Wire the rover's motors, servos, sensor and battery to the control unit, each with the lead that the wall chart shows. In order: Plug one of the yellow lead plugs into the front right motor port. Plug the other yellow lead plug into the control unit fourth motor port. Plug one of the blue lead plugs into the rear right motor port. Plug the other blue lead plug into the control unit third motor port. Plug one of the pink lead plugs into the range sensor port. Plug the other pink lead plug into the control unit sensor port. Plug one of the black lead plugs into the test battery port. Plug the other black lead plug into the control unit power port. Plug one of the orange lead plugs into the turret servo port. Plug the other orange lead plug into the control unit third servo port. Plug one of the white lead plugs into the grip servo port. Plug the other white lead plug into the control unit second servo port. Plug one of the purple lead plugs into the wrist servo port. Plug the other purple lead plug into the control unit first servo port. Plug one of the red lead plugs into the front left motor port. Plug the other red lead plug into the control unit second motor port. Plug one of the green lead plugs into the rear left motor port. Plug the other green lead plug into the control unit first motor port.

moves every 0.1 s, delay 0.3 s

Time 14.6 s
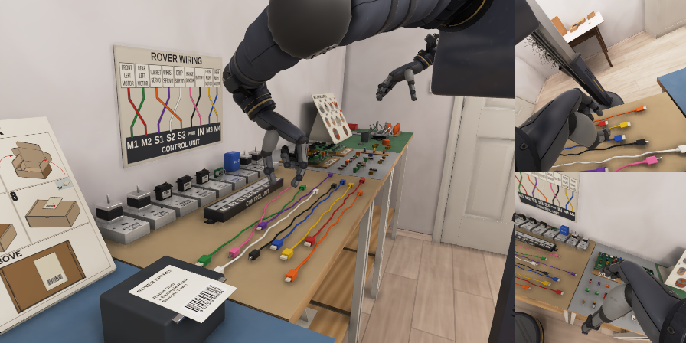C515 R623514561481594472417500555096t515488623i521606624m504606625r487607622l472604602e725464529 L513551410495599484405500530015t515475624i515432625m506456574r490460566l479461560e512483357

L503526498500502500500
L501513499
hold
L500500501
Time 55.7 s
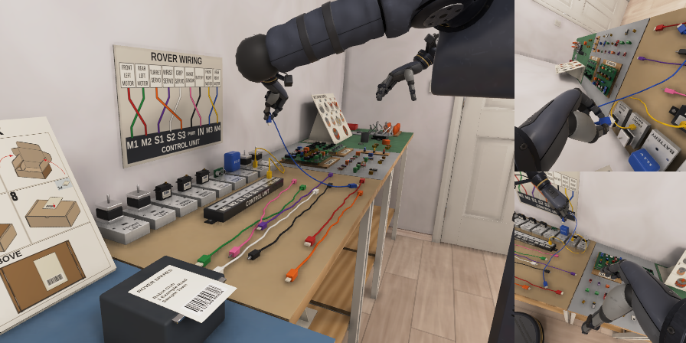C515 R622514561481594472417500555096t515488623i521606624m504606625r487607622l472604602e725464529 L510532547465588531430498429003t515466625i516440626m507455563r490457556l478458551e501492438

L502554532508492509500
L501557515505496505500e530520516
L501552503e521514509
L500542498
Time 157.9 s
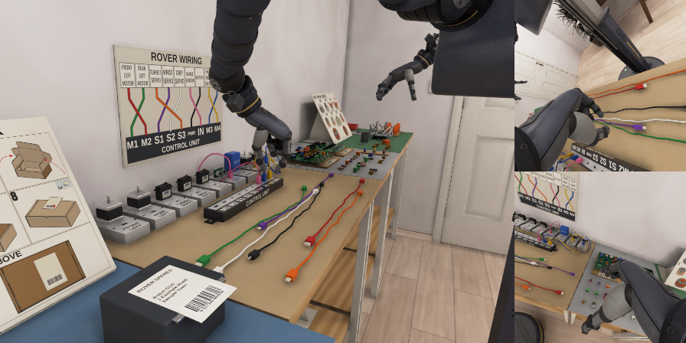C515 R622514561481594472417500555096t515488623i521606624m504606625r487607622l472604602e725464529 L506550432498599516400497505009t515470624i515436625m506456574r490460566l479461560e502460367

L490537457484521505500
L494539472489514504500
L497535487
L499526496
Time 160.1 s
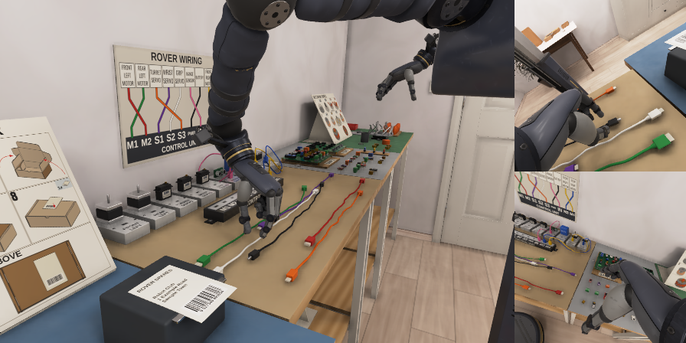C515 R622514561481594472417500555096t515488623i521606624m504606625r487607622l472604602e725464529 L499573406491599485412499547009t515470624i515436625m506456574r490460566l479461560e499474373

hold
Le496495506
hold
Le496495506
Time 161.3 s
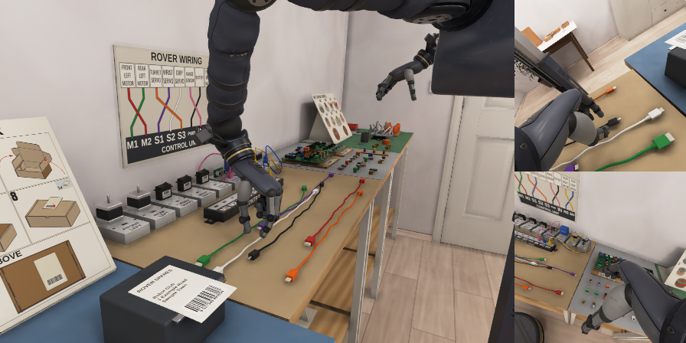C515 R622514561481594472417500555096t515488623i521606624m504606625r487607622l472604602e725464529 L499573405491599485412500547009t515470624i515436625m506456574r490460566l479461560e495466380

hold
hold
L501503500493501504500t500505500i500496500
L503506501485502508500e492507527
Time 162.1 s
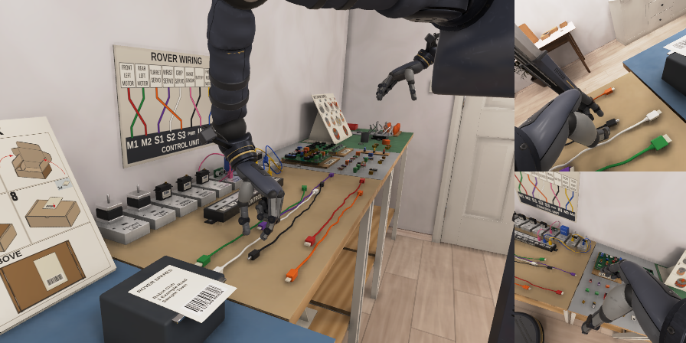C515 R622514561481594472417500555096t515488623i521606624m504606625r487607622l472604602e725464529 L500574405484594472413500549015t515474624i516433625m506456574r490460566l479461560e492469390

L502516499485501509500e504531524
L502516499490501506500e505526517
L500511499495501503500
hold
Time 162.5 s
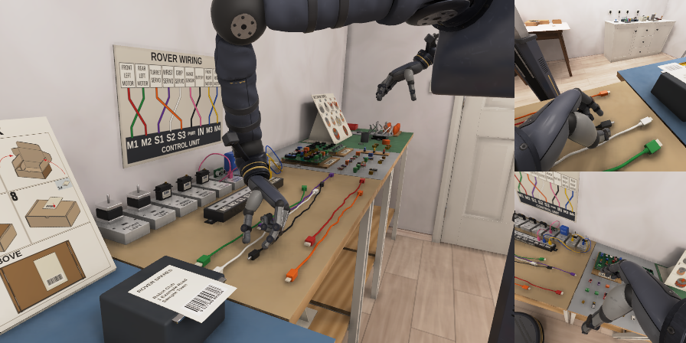C515 R622514561481594472417500555096t515488623i521606624m504606625r487607622l472604602e725464529 L500579404466576445414500552016t515475624i516432625m506456574r490460566l479461560e492481405

L500500500
hold
hold
hold
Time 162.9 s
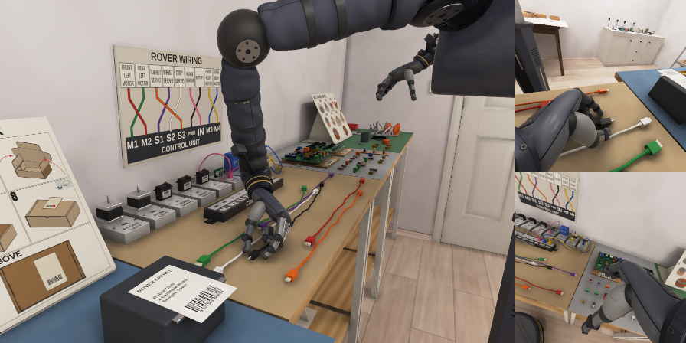C515 R622514561481594472417500555096t515488623i521606624m504606625r487607622l472604602e725464529 L500583404463571440415500553015t516474624i516432625m506456574r490460566l479461560e493485407

Lt500495500i500505500
hold
Lt500495500i500505500
Lt499496500i500505500
Lt499496500i500505500
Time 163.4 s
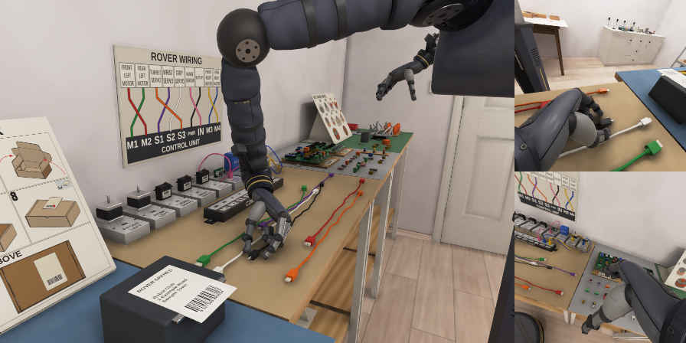C515 R622514561481594472417500555096t515488623i521606624m504606625r487607622l472604602e725464529 L500583404463571440415500553012t516472624i516435625m506456574r490460566l479461560e493485407

Lt499496500i500505500
Lt499495500i500505500
Lt500497499i501503499
Lt500492497i501508497m500500498r500500498l500500499
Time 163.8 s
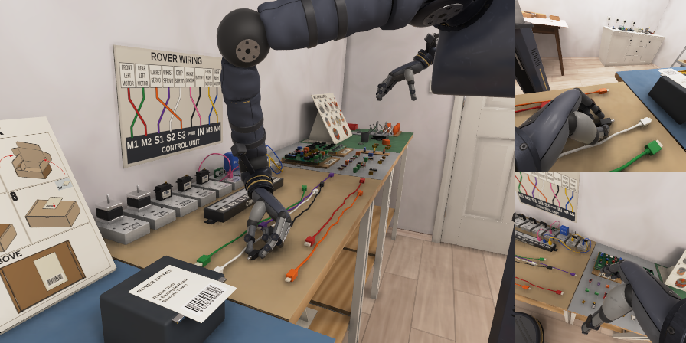C515 R622514561481594472417500555096t515488623i521606624m504606625r487607622l472604602e725464529 L500583404463571440415500553004t516467625i516441626m506456574r490460566l479461560e493485407

Lt501490496i502510496m500500497r500500497l500500497
Lt500494498i501506498m500500497r500500497
Lm500500497r500500497l501500497
Lm500500497r500500497
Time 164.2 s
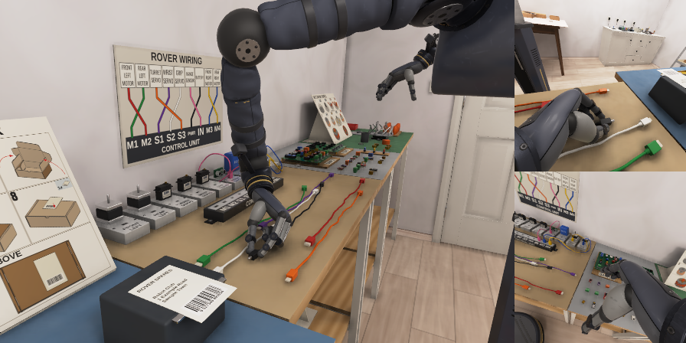C515 R622514561481594472417500555096t515488623i521606624m504606625r487607622l472604602e725464529 L500583404463571440415500553002t516466625i516442626m506456574r490460566l479461559e493485407

Lm500500497r500500497l500499498
hold
Lm500500497r500499498l500499498
hold
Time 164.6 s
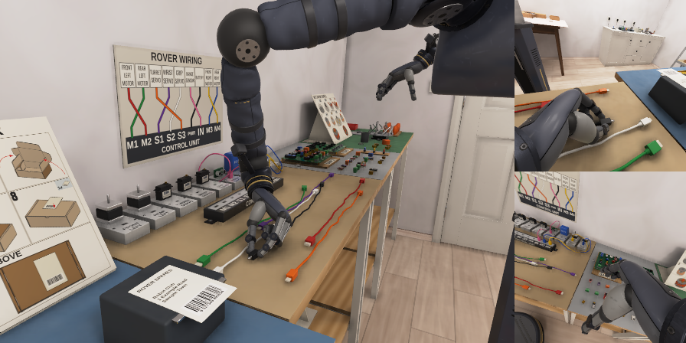C515 R622514561481594472417500555096t515488623i521606624m504606625r487607622l472604602e725464529 L500583404463571440415500553002t515466624i516442625m506456569r490460561l479460555e493485407

hold
L500496500r500499499e500500494
L500491500e500498488
L500484499
L500476499
L500478500
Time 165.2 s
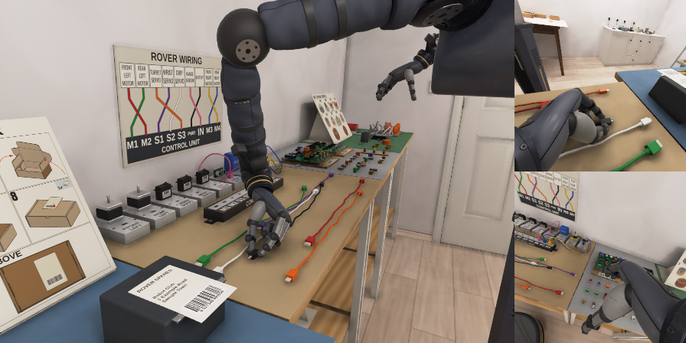C515 R622514561481594472417500555096t515488623i521606624m504606625r487607622l472604602e725464529 L500582404463571440415500553002t515466624i516442625m507456566r490459559l479459553e493485407

L500489500
L500497500t501494498m500500499
hold
hold
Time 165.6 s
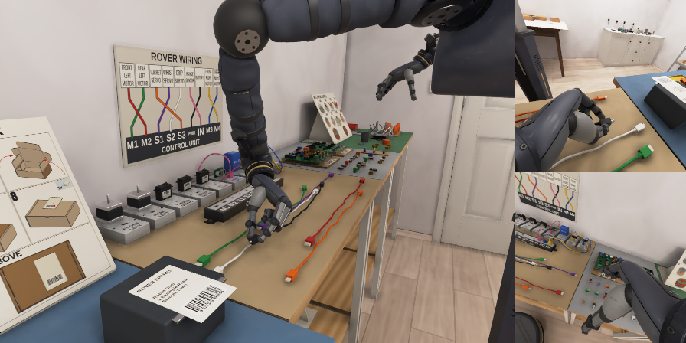C515 R622514561481594472417500555096t515488623i521606624m504606625r487607622l472604602e725464529 L500573404463571440415500553002t515466624i516442625m507456566r490458558l479459553e492481400

Lt501494499
hold
L501501500
hold
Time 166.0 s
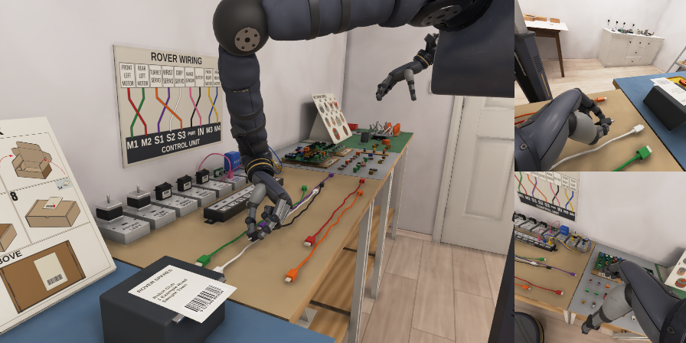C515 R622514561481594472417500555096t515488623i521606624m504606625r487607622l472604602e725464529 L500573404463571440415500553002t516466624i516442625m507456565r490458558l479459553e492481400

hold
hold
L500487500
L500474502501499500500
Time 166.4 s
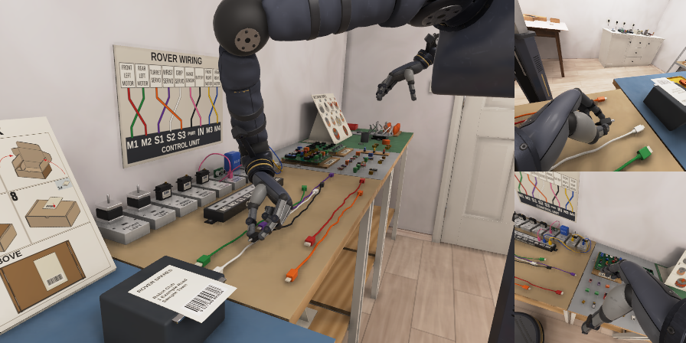C515 R622514561481594472417500555096t515488623i521606624m504606625r487607622l472604602e725464529 L501573404463571440415500553002t516466624i516442625m507456565r490458558l479459553e492481401

L499463512504496499500
L497458524508492497500t501492498i501507498l500500499
L495454537512488496500t501491497i501508497m500500499r500499498
L494453546514486495500t501490497i501510497m500500498l500499499
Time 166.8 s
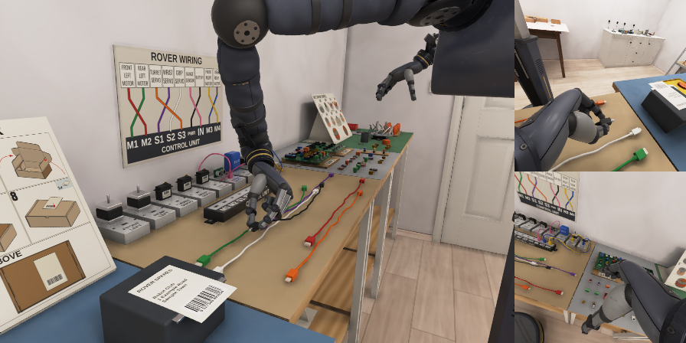C515 R622514561481594472417500555096t515488623i521606624m504606625r487607622l472604602e725464529 L501564406465573441414499551002t516466624i516442625m507456565r490458558l479459553e492476395

L493455551516484494500t501489496i502511496l500499499
L493458554518483494500t501487496i502513495e499486500
L494463557520482496500e498487505
L494468559521482497500
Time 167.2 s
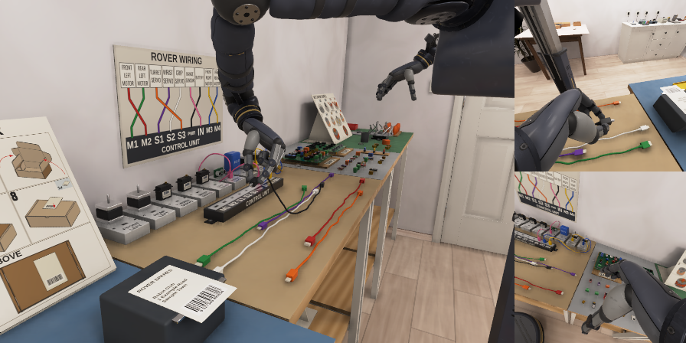C515 R622514561481594472417500555096t515488623i521606624m504606625r487607622l472604602e725464529 L499545424481586452405497532002t516466624i516442625m507455563r490457557l478458552e492469391

L494475561521481499500m500499499
L494482564522480500500
L494490565523480502500
L495496565524479503500e498499509
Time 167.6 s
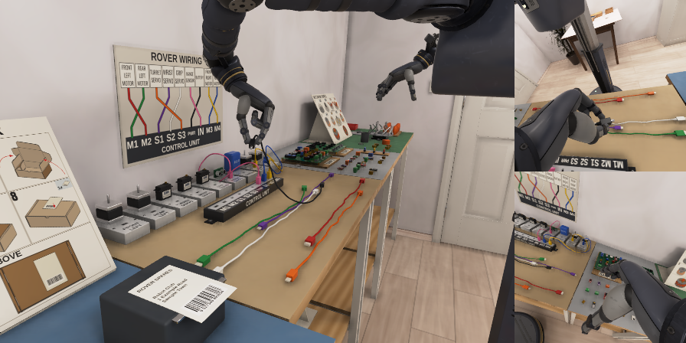C515 R622514561481594472417500555096t515488623i521606624m504606625r487607622l472604602e725464529 L497532450494597477400496505002t516466624i516443625m507455563r490457557l478458551e491465393

L495500566525479505500
L495502566524479507500
L497505566523479508500
L497507567523479509500
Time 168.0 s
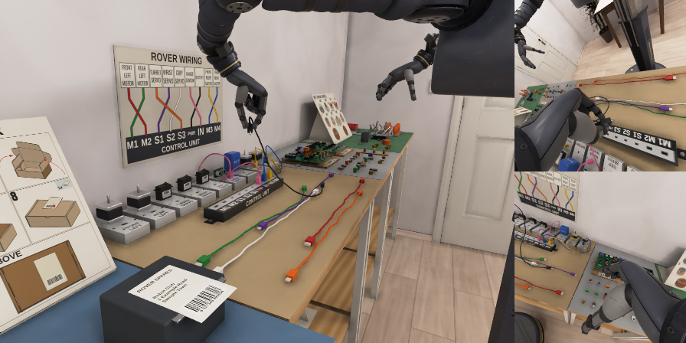C515 R622514561481594472417500555096t515488623i521606624m504606625r487607622l472604602e725464529 L495529479493599508404495474002t516466624i516443625m507454562r490457557l478458551e491465397

L497510567522480512500e498504523
L498512564520480513500
L499511551516484511500
L501510537512489508500e501497526
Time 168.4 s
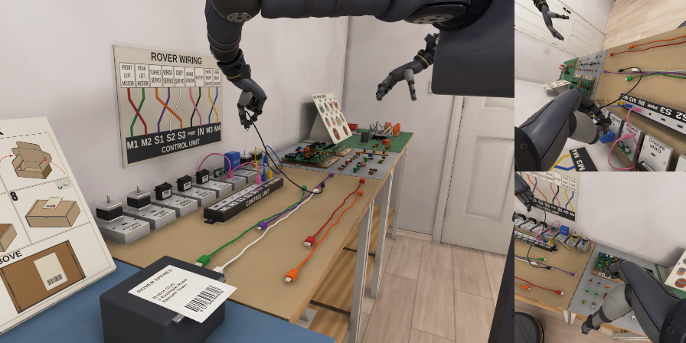C515 R622514561481594472417500555096t515488623i521606624m504606625r487607622l472604602e725464529 L493531504477592531415496448002t516466624i516443625m507454562r490457557l478458551e490467402

L500510529510491507500e502495525
Re500500501 L501510527509492507500e503506524
L502518526508493506500e504527517
L501529527507493506500
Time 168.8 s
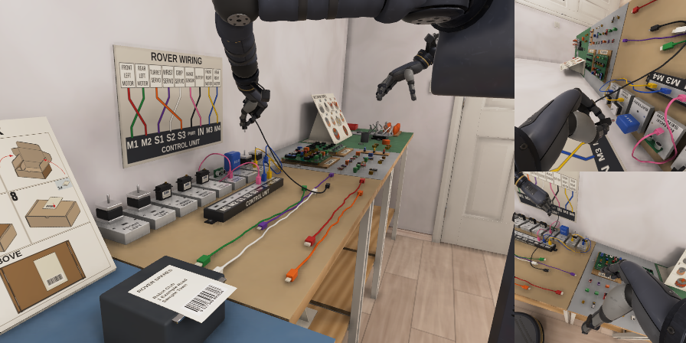C515 R622514561481594472417500555096t515488623i521606624m504606625r487607622l472604602e725463529 L491535526455579542430497429002t516466624i516443625m507454562r490457557l478458551e490466417

L499536521506494505500
L500535510
L500526501
L500515499t502488496i502510496r499499499l500500499
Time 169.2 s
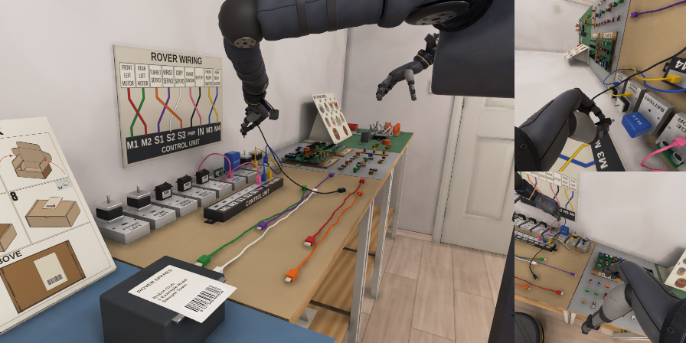C515 R622514561481594472417500555096t515488623i521606624m504606625r487607622l472604602e725464529 L491545537445571544437499422002t516466624i516443625m507454562r490457557l478458551e493481424

L501508499t502493498i501506498
Lt501494499i500505499m500501501l501500500
L500502500500499500500t501495499m500501502r500501501l501501501
Li501506498
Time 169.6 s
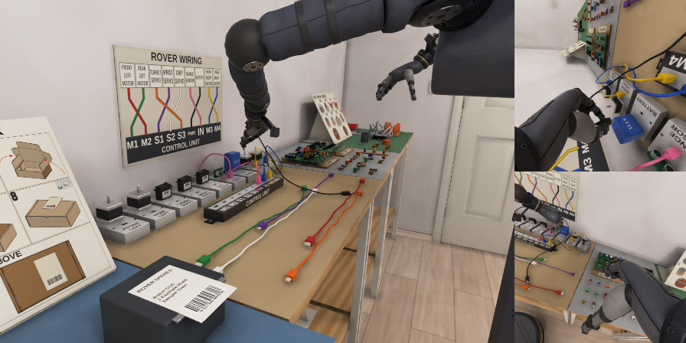C515 R622514561481594472417500555096t515488623i521606624m504606625r487607622l472604602e725464529 L491553537444570544438500422002t516466624i516442625m507454562r490457556l478458551e495487425

Lr500501501l500501501
hold
hold
L500509500501500500500
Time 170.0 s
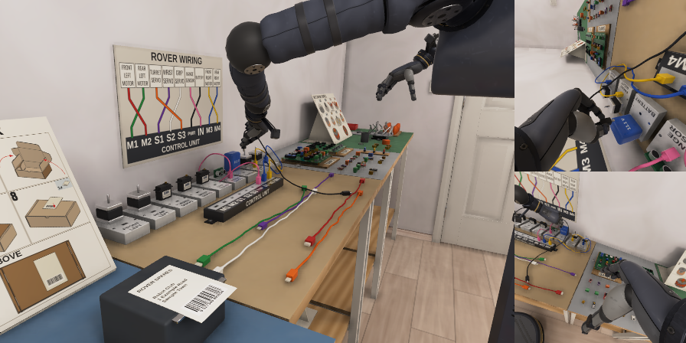C515 R622514561481594472417500555096t515488623i521606624m504606625r487607622l472604602e725464529 L491553537444570544438500421002t516466624i516442625m507455564r490458557l478459552e495488425

L500519499502500500500
L500529499502500500500t500494498i501507498m500500501r500500501
L500531500503500500500i501506498l501500501
L500529499
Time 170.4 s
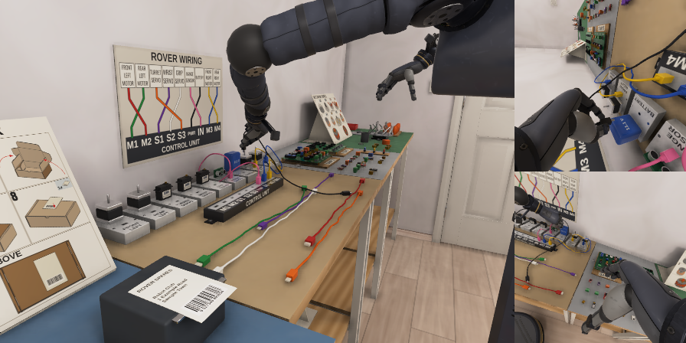C515 R622514561481594472417500555096t515488623i521606624m504606625r487607622l472604602e725464529 L491556537444570544438500421002t516466624i516442625m507455564r490458557l478459552e496489425

L500522499502500501500
L500512500
hold
hold
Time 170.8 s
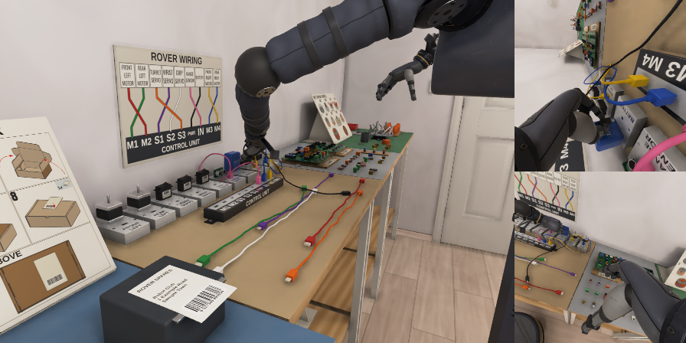C515 R622514561481594472417500555096t515488623i521606624m504606625r487607622l472604602e725464529 L490569537443568547438503421002t516466624i516442625m507455565r490458558l479459553e501500425

hold
hold
hold
hold
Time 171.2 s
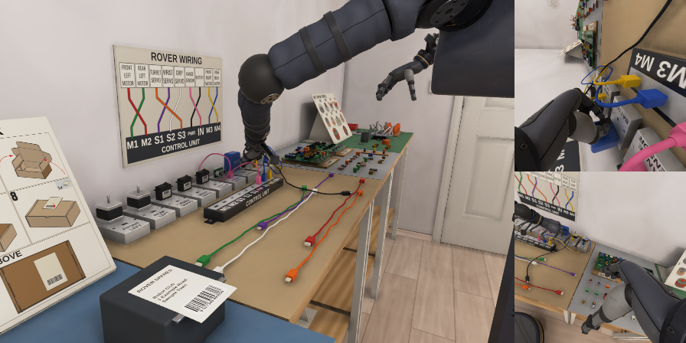C515 R622514561481594472417500555096t515488623i521606624m504606625r487607622l472604602e725464529 L490570537443567547438503421002t516466624i516442625m507455565r490458558l479459553e501502425

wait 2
L499502499504500497500
L498504498507500494500
L498506498505500495500i501507498
L499504500i501506498
L501504501501501499500
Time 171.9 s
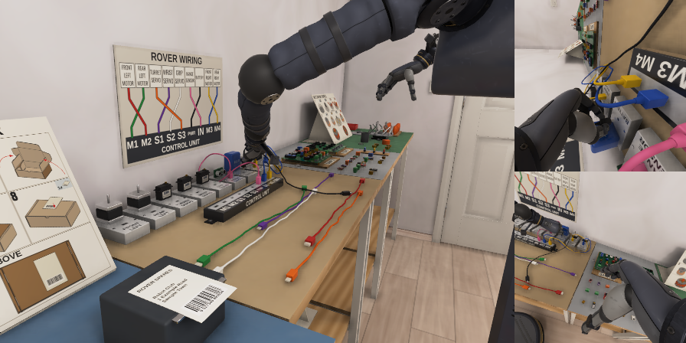C515 R622514561481594472417500555096t515488623i521606624m504606625r487607622l472604602e725464529 L491570537444567549438505422002t516466624i516442625m507455565r490458558l479459553e502503424

L500504500
L499503499502500499500
L499503499
L499503499t502493498i501507498r500500499
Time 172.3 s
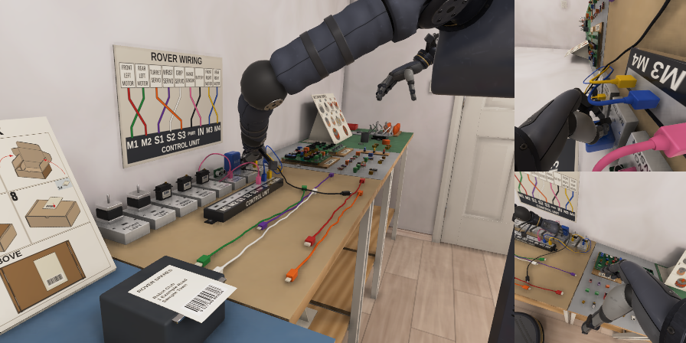C515 R622514561481594472417500555096t515488623i521606624m504606625r487607622l472604602e725464529 L490572537448567552438512422002t516466624i516442625m507455565r490458558l479459553e503505424

Lt502492497i501509497m500500499r500499499l500499499
Lt502490497i501510497m500500498r500499498
Lt502489497i502512496l500499499
Lt502488496i502513495
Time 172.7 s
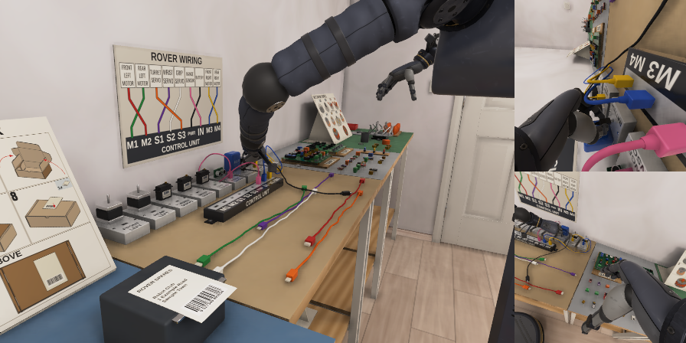C515 R622514561481594472417500555096t515488623i521606624m504606625r487607622l472604602e725464529 L490573537448567554438514423002t515466624i516442625m507455565r490458558l478459553e503506423

Lt503487496i502513495l500500499
Lt503483494i503517493
L499504499500499500500t504473488i505527487l501500500
L499505499499498500500t506467484i507532482
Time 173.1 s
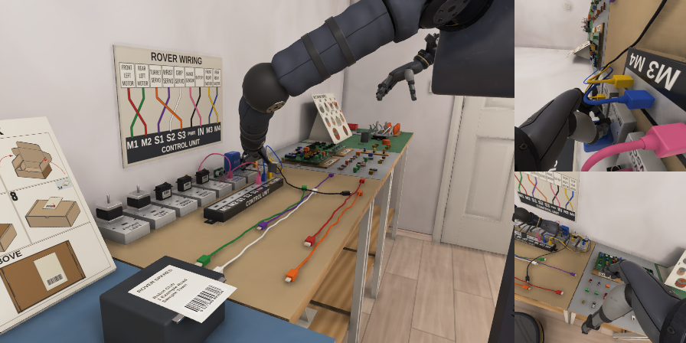C515 R623514561481594472417500555096t515488623i521606624m504606625r487607622l472604602e725464529 L490573537448567554438514423001t515465624i516443625m507455563r490457556l478458551e503506423

L499507499
L499508500498499501500i507533482
L498509499498498501500
L498510499498498501500
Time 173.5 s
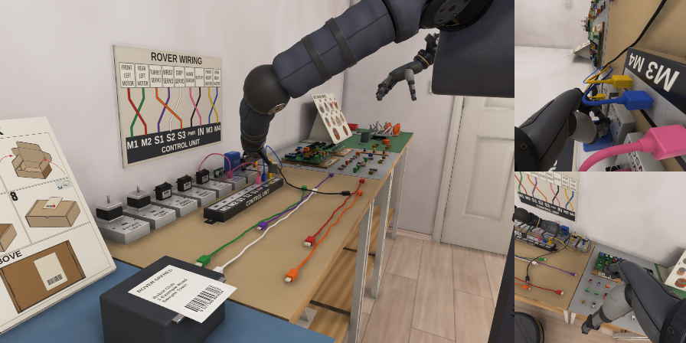C515 R623514561481594472417500555096t515488623i521606624m504606625r487607622l472604602e725464529 L490573537448567553439514422000t515464623i516443625m507455563r490457556l478458551e504507423

L498511499498498501500
L497512499
hold
L496511498498499500500
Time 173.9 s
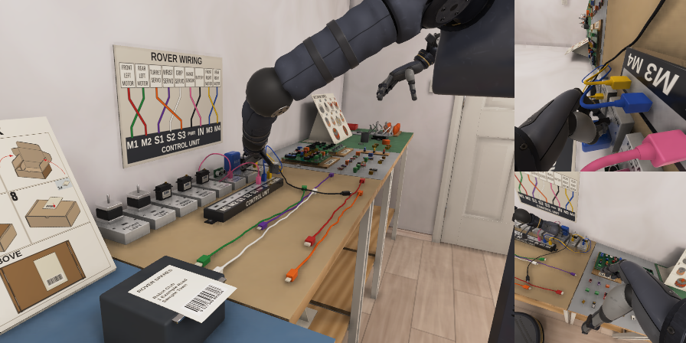C515 R623514560481594472417499555096t515488623i521606624m504606625r487607622l472604602e725464529 L490574537446567551441513421000t514463623i516442625m507455563r490457556l478458551e505509423

hold
hold
L496508498501499498500
L496510497502498498500
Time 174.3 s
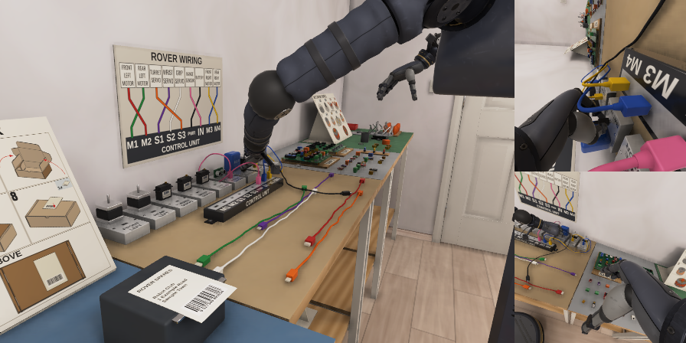C515 R623514560481594472417499555096t515488623i521606624m504606625r487607622l472604602e725464529 L490575537445567551441512420000t513463623i516442625m507455563r490457556l478458551e506510423

L496511497498498501500
L496511498493499504500t509470485
L496511498495499502500
L496511497500499499500
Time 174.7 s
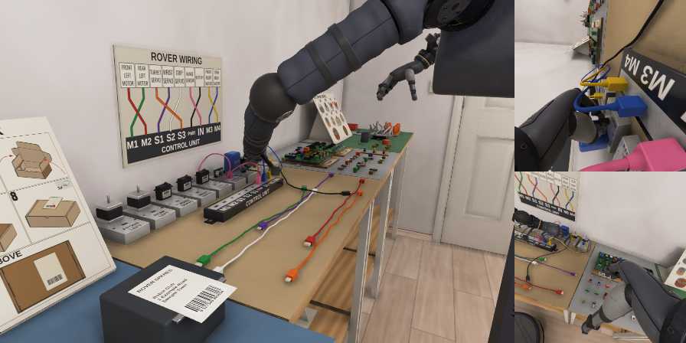C515 R623514560481594472417499555096t515488623i521606624m504606625r487607622l472604602e725464529 L490575537446566552442515420000t513463623i516442625m507455563r490457556l478458551e507512423

L495511497501499498500
hold
Lt510470486
hold
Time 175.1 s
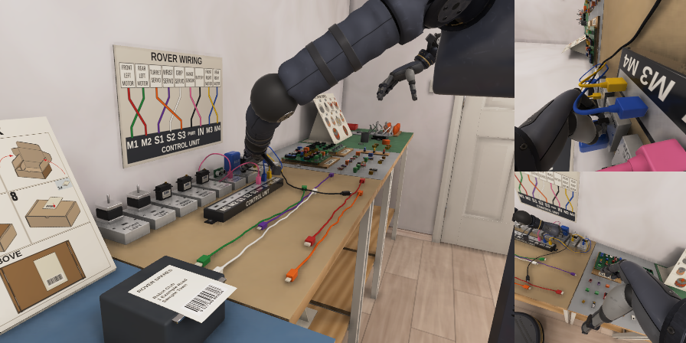C515 R623514560481594472417499555096t515488623i521606624m504606625r487607622l472604602e725464529 L490575537444566550442512419000t513463623i516442625m507455563r490457556l478458551e507511423

L496510498t508477490i505526487
L496509498497501500500t503492498i502509497
L497507499497502500500t500501500i500499500
L498505499498502500500t500502500i499499500
L499501500499502500500t500504500i499498500
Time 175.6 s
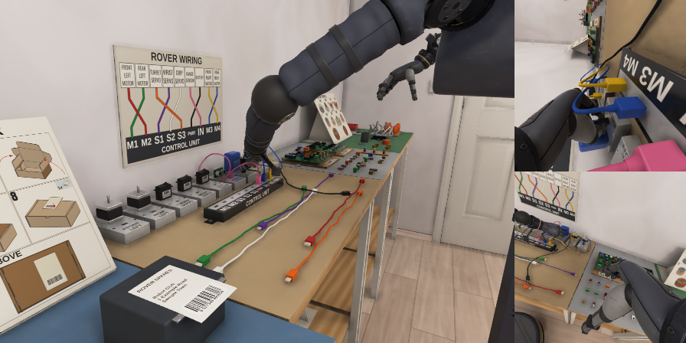C515 R623514560481594472417499555096t515488623i521606624m504606625r487607622l472604602e725464529 L490576537445566550442513420000t513463623i516441625m507455563r490457556l478458551e507511423

L500498500t500504500i499498500
L501497499500501500500t501509501i500493499m500500502r500501502l500502502
L504493496t502508501m500501507r500502506l501502505
L508487492499501501500i500496500m500500505r500501505l500501504
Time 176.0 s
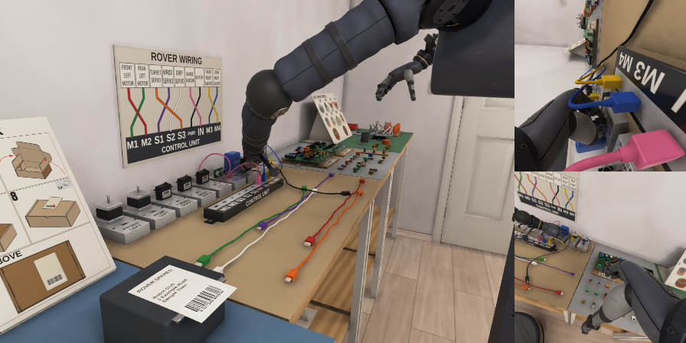C515 R622514561481594472417500555096t515488623i521606624m504606625r487607622l472604602e725464529 L490577537446567550440511421004t513466623i515438626m507455563r490457556l478458551e505509424

L516476485498501502500m500500503l500501502
L523464479497501502500m499500502r500500502l500500502
L531457474495499501500r500500502
L537453473493497500500m500500502r500500502
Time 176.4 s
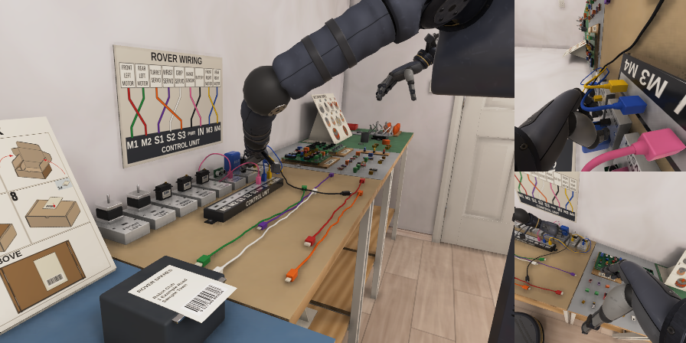C515 R622514561481594472417500555096t515488623i521606624m504606625r487607622l472604602e725464529 L493571534446567550439509422015t514474624i515431626m507456569r490459562l478460556e503507419

L543455475490493494500m500500502r500500502l500500502
L548458478489488487500m500500502
L552463479488484481500m500500502e497494510
L555469480488481477500m500500502r500501501l501500501e500499518
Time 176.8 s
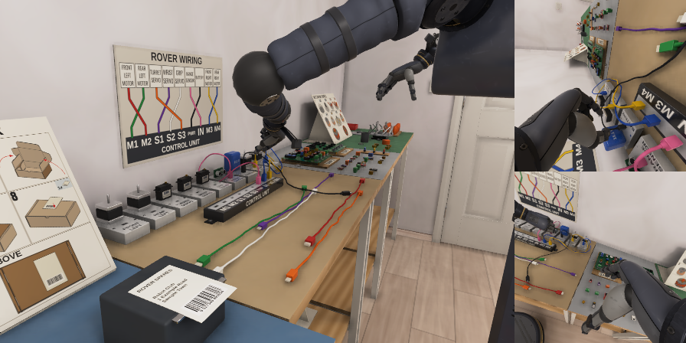C515 R622514561481594472417500555096t515488623i521606624m504606625r487607622l472604602e725464529 L506554523444571544441503419016t514474624i515431626m506456571r490459564l478460557e500502410

L557483481489480474500m500500502
L558498480490479473500r500501501
L556516480492480473500
L552529481495481474500
